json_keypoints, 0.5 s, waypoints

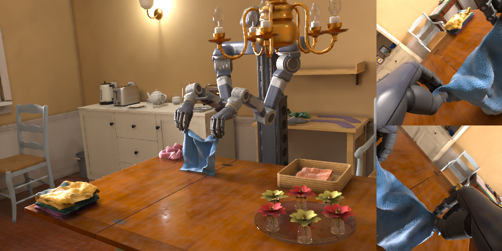R 609 -97 976, 25 1 -97, 92 31 24, 0, tips 19 48 121, 22 62 128, 2 49 124, -13 47 122, -28 49 109. L 601 90 956, 25 1 -97, -94 22 -24, 0, tips 20 -45 122, 22 -60 127, 6 -54 125, -13 -49 121, -28 -51 109. Base. Camera 2021 1115 1362, -75 -63 -19, -63 77 -7
{"right": {"points": [579.4, -97.9, 1092.7, 599.6, -99.8, 974.0, 618.0, -93.6, 978.8], "thumb": [18.7, 48.3, 121.1], "index": [21.8, 61.8, 127.9], "middle": [1.8, 49.4, 124.1], "ring": [-12.6, 46.9, 121.7], "little": [-27.8, 48.9, 109.4]}, "left": {"points": [571.5, 89.3, 1072.5, 592.1, 92.3, 953.9, 610.9, 87.9, 958.8], "thumb": [20.5, -45.3, 122.1], "index": [22.3, -60.2, 126.7], "middle": [6.1, -53.7, 125.3], "ring": [-12.6, -49.1, 121.4], "little": [-27.7, -50.8, 109.0]}, "base": [0.0, 0.0, 0.000]}

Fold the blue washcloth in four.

{"right": {"points": [533.5, -97.8, 1054.9, 555.1, -100.1, 936.5, 573.5, -93.8, 941.4], "thumb": [21.4, 82.0, 98.2], "index": [18.8, 26.8, 111.6], "middle": [4.7, 40.4, 118.9], "little": [-27.4, 49.6, 109.4]}, "left": {"points": [526.1, 88.8, 1038.3, 547.0, 92.2, 919.7, 565.9, 87.7, 924.6], "thumb": [22.2, -81.9, 98.0], "index": [19.5, -30.1, 112.2], "middle": [4.8, -41.9, 118.7], "ring": [-12.6, -49.6, 121.4], "little": [-27.5, -51.5, 109.0]}}
